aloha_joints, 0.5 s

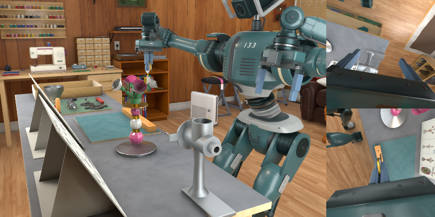R joints 124 74 -98 120 -70 102 -37, 356 -309 298, 7 5 -100, 100 -7 6, 3. L joints 127 90 -93 138 -73 105 -130, 289 330 288, 20 0 -98, 0 100 0, 110. Torso joints 344. Base. Camera 1013 921 467, -50 -83 -25, -86 51 0
[2.225, 1.563, -1.628, 2.400, -1.271, 1.831, -2.267, 1.00, 2.157, 1.287, -1.706, 2.095, -1.227, 1.775, -0.654, 0.03, 0.344, 0.000, 0.000, 0.000]

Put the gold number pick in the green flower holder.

[2.225, 1.564, -1.628, 2.401, -1.271, 1.831, -2.267, 1.00, 2.226, 0.998, -1.574, 1.830, -1.150, 1.696, -0.824, 0.00, 0.344, 0.000, 0.000, 0.000]
